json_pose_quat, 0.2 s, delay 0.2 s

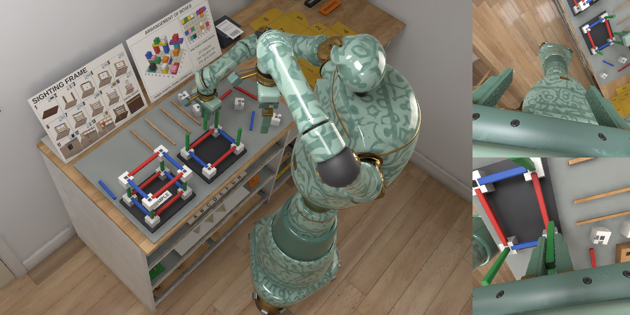R 449 -253 172, -1 0 -100, 70 -71 0, 11. L 326 123 674, 0 0 -100, 0 -100 0, 110. Base. Camera 508 889 1612, -10 -55 -83, -100 5 9
{"right": {"position": [0.449, -0.253, 0.172], "rotation": [0.001, 0.926, 0.378, -0.004], "gripper": 0.011}, "left": {"position": [0.326, 0.123, 0.674], "rotation": [0.000, 1.000, 0.001, -0.002], "gripper": 0.110}, "base": [0.000, 0.000, 0.000]}

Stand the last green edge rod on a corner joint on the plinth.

{"right": {"position": [0.440, -0.156, 0.176], "rotation": [-0.001, 0.925, 0.379, -0.003], "gripper": 0.000}}
